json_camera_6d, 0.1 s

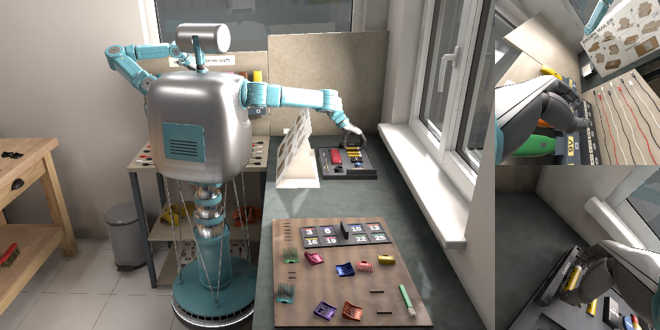R 533 -92 2055, 4 89 45, 100 0 -8, 60, tips 15 9 124, 21 84 126, 4 84 125. L -224 -388 2031, 5 90 44, -96 16 -22, 30, tips 15 -24 125, 21 -69 125, 4 -69 125. Base. Camera 878, -5 -90 -44
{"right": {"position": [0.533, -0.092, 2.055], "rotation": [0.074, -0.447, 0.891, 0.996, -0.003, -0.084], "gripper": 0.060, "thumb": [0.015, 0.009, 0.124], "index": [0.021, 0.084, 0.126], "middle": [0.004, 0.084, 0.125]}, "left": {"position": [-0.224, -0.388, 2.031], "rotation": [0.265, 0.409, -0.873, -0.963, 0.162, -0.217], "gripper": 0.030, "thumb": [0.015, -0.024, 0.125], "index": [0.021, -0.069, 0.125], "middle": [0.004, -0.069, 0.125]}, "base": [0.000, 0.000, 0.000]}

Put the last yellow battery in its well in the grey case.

{"right": {"position": [0.533, -0.088, 2.057], "rotation": [0.073, -0.448, 0.891, 0.996, -0.004, -0.084], "gripper": 0.046, "thumb": [0.014, 0.023, 0.123], "index": [0.021, 0.077, 0.126], "middle": [0.004, 0.078, 0.124]}, "left": {"position": [-0.224, -0.388, 2.031], "rotation": [0.265, 0.409, -0.873, -0.963, 0.162, -0.217], "gripper": 0.030, "thumb": [0.015, -0.024, 0.125], "index": [0.021, -0.069, 0.125], "middle": [0.004, -0.069, 0.125]}, "base": [0.000, 0.000, 0.000]}
